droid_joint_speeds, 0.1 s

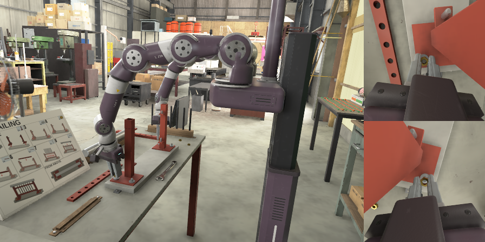R joints 18 87 7 61 21 37 -148, 479 -270 66, -10 26 -96, 92 39 0, 16. L joints 10 91 0 69 31 30 -144, 484 202 52, -7 -27 -96, -96 28 -1, 16. Torso joints 886. Base. Camera -32 1077 527, 27 -93 -24, -96 -29 5

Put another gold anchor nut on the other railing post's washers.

[0.00, 0.08, -0.02, -0.08, 0.00, 0.01, 0.00, 1.00, 0.00, 0.00, 0.00, 0.00, 0.00, 0.00, 0.00, 1.00, 0.000, 0.000, 0.000, 0.00]
